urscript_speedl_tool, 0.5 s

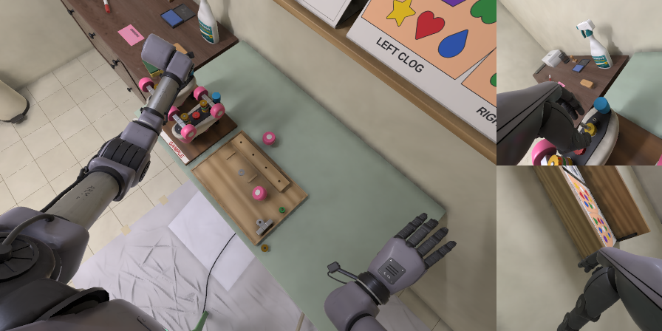R 369 570 44, 82 44 37, 18 -80 57, 96, tips 15 -12 123, 26 105 124, 5 106 125, -16 106 122, -40 102 103. L -260 695 623, 1 100 0, 33 0 -94, 33, tips 15 -23 124, 23 -70 125, 5 -71 125, -11 -40 66, -27 -38 59. Base. Head 33 69. Camera 869, 0 93 36, 100 0 0

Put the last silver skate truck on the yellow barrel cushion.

speedl(in_tool([0.000, 0.000, 0.000, 0.00, 0.00, 0.00]), a=5) # right
rq_move(0) # right
set_thumb([0.000, 0.000, 0.000]) # right
set_index([0.000, 0.000, 0.000]) # right
set_middle([0.000, 0.000, 0.000]) # right
set_ring([0.000, 0.000, 0.000]) # right
set_little([0.000, 0.000, 0.000]) # right
speedl(in_tool([0.000, 0.000, -0.021, 0.00, 0.00, 0.00]), a=5) # left
rq_move(164) # left
set_thumb([0.000, 0.006, 0.002]) # left
set_index([0.000, -0.008, 0.002]) # left
set_middle([0.000, 0.008, -0.004]) # left
set_ring([0.000, 0.000, 0.000]) # left
set_little([0.000, 0.000, 0.000]) # left
set_base([0.000, 0.000, 0.000])
set_head([0.00, 0.00])
